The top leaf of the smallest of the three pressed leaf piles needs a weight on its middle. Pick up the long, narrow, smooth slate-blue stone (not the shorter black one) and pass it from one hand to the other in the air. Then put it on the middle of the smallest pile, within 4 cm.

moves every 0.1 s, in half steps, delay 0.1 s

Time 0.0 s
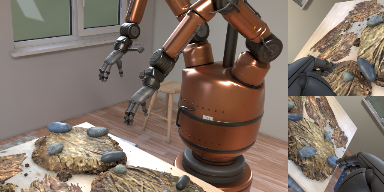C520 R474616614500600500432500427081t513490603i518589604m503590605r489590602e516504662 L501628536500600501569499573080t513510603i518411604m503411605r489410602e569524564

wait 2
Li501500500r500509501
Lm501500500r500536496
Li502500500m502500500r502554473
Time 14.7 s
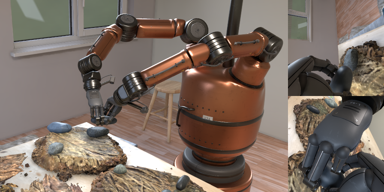C520 R466640551505600501523500403028t512521604i520563605m505561605r491534550e485566639 L473638552452587490520500402034t514481604i520436605m505434605r491464547e565566546

hold
hold
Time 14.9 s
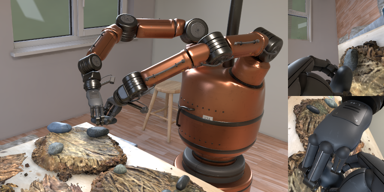C520 R466640551505600501523500403028t512521604i520563605m505561605r491534549e485566639 L473638552452587490520500402034t514481604i520436605m505434605r491464547e565565546

hold
Rr500501499 L500500500t500486497i499506499m500509498
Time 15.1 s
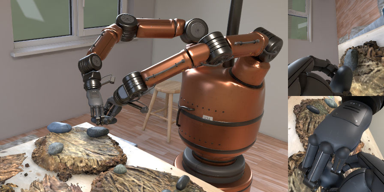C520 R466640551505600501523500403028t512521604i520563605m505561605r491535548e485566639 L473638552452587490520500402034t514481604i520436605m505434605r491464547e565565546

Lt499500500i500501500m500501500
Lt500502500i500498500m500498500
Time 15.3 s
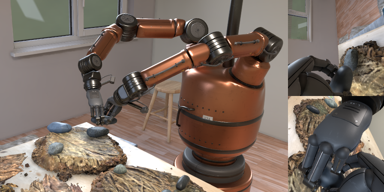C520 R466640551505600501523500403028t512520604i520563605m504561605r491535547e485566639 L473638552452587490520500402035t514482604i520435605m505434606r491464547e565566546

Lt500504500i500496500m500496500
Lt500512500i500490500m500490500r500501502
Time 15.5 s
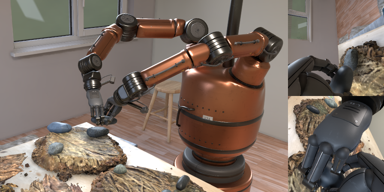C520 R466640551505600501523500403028t512520604i520563605m504560605r491535547e485566639 L473638552452587490520500402039t514484604i520433605m506432606r491464547e565566546

Lt499512500i500489500m500490500r500501504
Lt499508500i500495500m500496500r500500505
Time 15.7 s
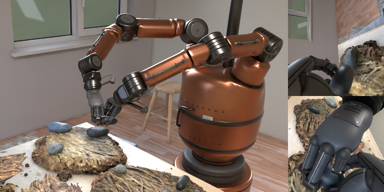C520 R466640551505600501523500403028t512520604i520563605m504560605r491535547e485566639 L473638552452587490520500402053t514492605i520426605m506425606r491465548e565566546

Li500501500m500502500r500501505
L507492501t499500500r500501504
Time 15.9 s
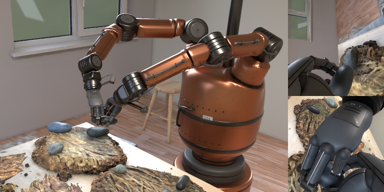C520 R466640551505600501523500403028t512520604i520563605m504560605r491535547e485566639 L473638552452587490520500402057t513495604i520425605m506425606r491465552e565566546

L519478502r500501504
R491498504500502500500t504527490m500487496r500501500 L531460496
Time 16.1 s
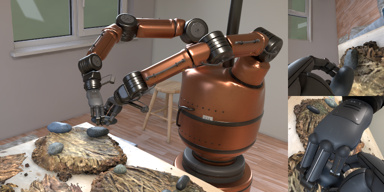C520 R466640551505600501523500403028t512520604i520563605m504560605r491535547e485566639 L475636552452587490520500402055t513495604i520427605m505427606r492466554e567563545

R476500509500508500500 L542448487
R460504514500516500500 L546446475
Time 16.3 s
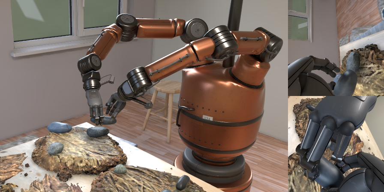C520 R464640551505600501521500402028t513520604i520563605m505560605r491536547e485566639 L479631551452587490520500402055t513494604i520427605m505427606r492466555e571556542

R448510517498522501500 L540452464
R444516517498528501500 L531462462
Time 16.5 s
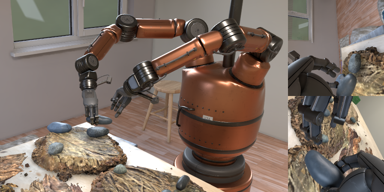C520 R458641553505600500513500401028t513520604i520563605m505560605r491536547e484567640 L484625547452587490520500402055t513494604i520427605m505427606r492466555e575552539

R444522517497532499500 L520476467
R448530517497532499500 L512486479
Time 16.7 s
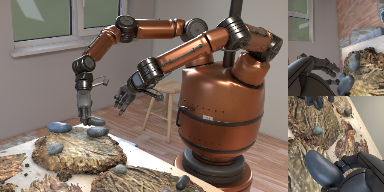C520 R452644555505600499501499400028t513520604i520563605m505560605r491536547e484569640 L486623543452587490520500402055t513494604i520427605m505427606r492466555e578550538

R453536517498534501500 L507494490
R458540515498532501500
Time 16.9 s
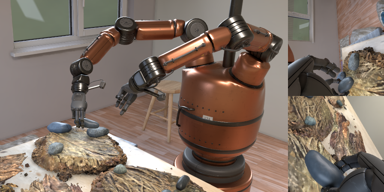C520 R447648557505600498489498401028t513520604i520563605m505560605r491536547e484571641 L487622542452587490520500402055t513494604i520427605m505427606r492466555e578550537

R466544511500526500500
R473542508500520500500
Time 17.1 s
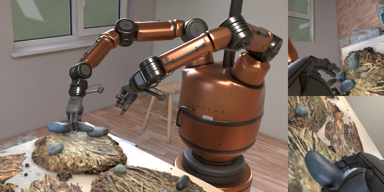C520 R443653558505600497478498402028t513520604i520563605m505560605r491536547e484573640 L487622542452587490520500402055t513494604i520427605m505427606r492466555e578550537

R480534505498514501500
R489520505500508500500 L500498500
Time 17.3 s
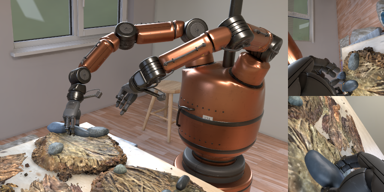C520 R440657559504600496473498404028t513520604i520563605m505560605r491536547e485576639 L487622542452587490520500402055t513494604i520427605m505427606r492466555e578550537

R497508503500504500500
hold
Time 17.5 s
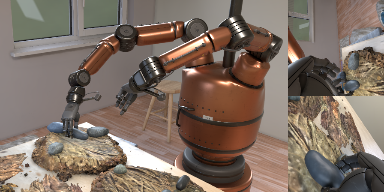C520 R440658559504600497471498404028t513520604i520563605m505560605r491536547e485577639 L487622542452587490520500402055t513494604i520427605m505427606r492466555e578550537

hold
hold
hold
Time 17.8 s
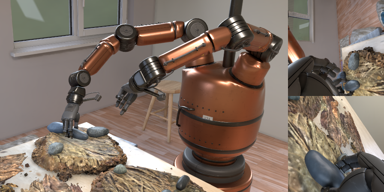C520 R440658559504600496471498404028t513520604i520563605m505560605r491536547e485577639 L487622542452587490520500402055t513494604i520427605m505427606r492466555e578550537

R500508500
R500522500
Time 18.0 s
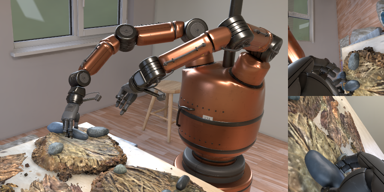C520 R440659559504600496471498404028t513520604i520563605m505560605r491536547e485578638 L487622542452587490520500402055t513494604i520427605m505427606r492466555e578550537

R502528499
R500526500
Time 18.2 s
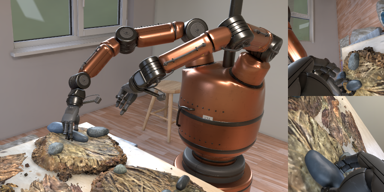C520 R440663559504600497471498404028t513520604i520563605m505560605r491536547e486581638 L487622542452587490520500402055t513494604i520427605m505427606r492466555e578550537

R500520500
R501512502
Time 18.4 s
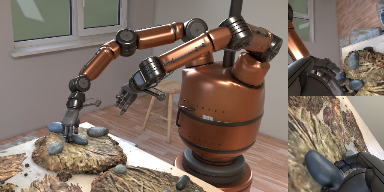C520 R440665559504600496471498404028t513520604i520563605m505560605r491536547e486583637 L487622542452587490520500402055t513494604i520427605m505427606r492466555e578550537

R501506502t502528489i498484496m500485495
hold
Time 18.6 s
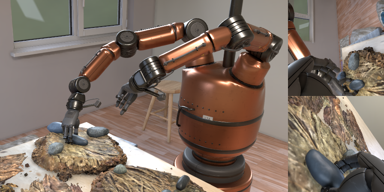C520 R440665559504600496471498404028t514520604i520563605m505560605r491536547e486584637 L487622542452587490520500402055t513494604i520427605m505427606r492466555e578550537

hold
hold
Rt502528490
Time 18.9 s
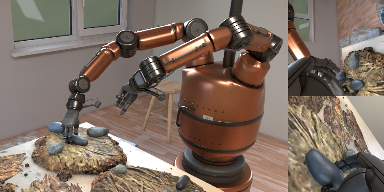C520 R440665559504600497471498404028t514520604i520563605m505560605r491536547e486584637 L487622542452587490520500402055t513494604i520427605m505427606r492466555e578550537

Rt501519494i499490498m500492497r500499502
Rt499500500i500501500m500503500r500498505
Rt499487500i500509500m500512500r500499506
Rt499485500i500510500m500513500r500499505
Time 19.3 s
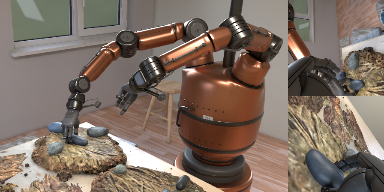C520 R440665559504600497471498404031t513520604i520564605m506562605r491535550e486584636 L487622542452587490520500402055t513494604i520427605m505427606r492466555e578550537

Rt499483500i500509500m500512500r500499504
Rt499483500i500504500m500508500r500499503
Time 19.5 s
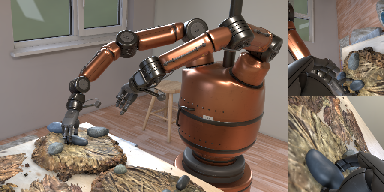C520 R440665559504600496471498404044t513515604i520571605m506571605r491535553e487584636 L487622542452587490520500402055t513494604i520427605m505427606r492466555e578550537

Rt499484500m500501500
R502506504t499486499i500499500m500498500
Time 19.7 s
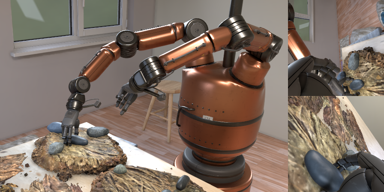C520 R440665559504600496471498404053t513509604i520574605m506576605r491534555e487584636 L487622542452587490520500402055t513494604i520427605m505427606r492466555e578550537

Rt499488499
R502504504
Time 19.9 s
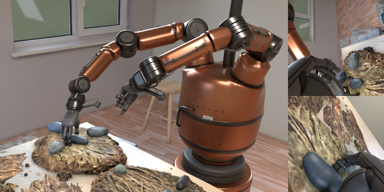C520 R440665558504600496471498404056t513505604i520573605m506574605r491534555e487584636 L487622542452587490520500402055t513494604i520427605m505427606r492466555e578550537

R503494505
R503478505t500505501i500497500m500497500
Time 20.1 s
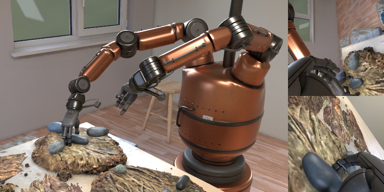C520 R440665559504600497471498404062t512499604i520573605m506573605r491534556e486583637 L487622542452587490520500402055t513494604i520427605m505427606r492466555e578550537

R506454508t501521500i500492500m500492499r500500498
R514436516t502532498i499487499m499488498
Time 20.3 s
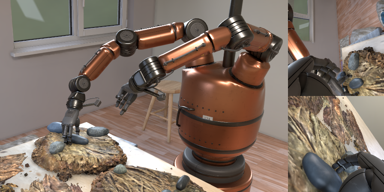C520 R440662559504600497471498404059t512500604i520572605m505572605r491534556e485578639 L487622542452587490520500402055t513494604i520427605m505427606r492466555e578550537

R524426528t501502500i500498500m500498500r501500500
R535430543t500491500i500507500m500507501r500500501
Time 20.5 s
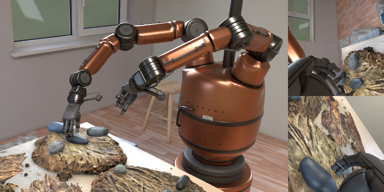C520 R442655561504600496471498404031t513520604i519564605m505564604r491534554e484569643 L487622542452587490520500402055t513494604i520427605m505427606r492466555e578550537

R540444548
R539460546
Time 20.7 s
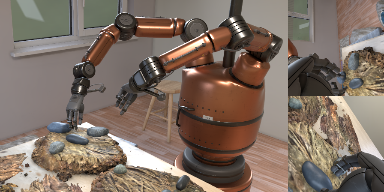C520 R446647566504600496471497404046t513510605i520569605m505570605r492534555e483559649 L487622542452587490520500402055t513494604i520427605m505427606r492466555e578550537

R532476536502500499500
R523484527
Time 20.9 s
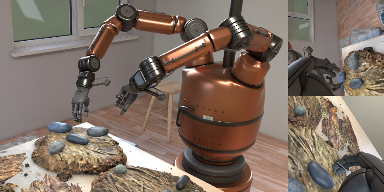C520 R450644571504600496471497404053t513507604i520572605m505573605r491534555e484553652 L487622542452587490520500402055t513494604i520427605m505427606r492466555e578550537

R513492514
hold
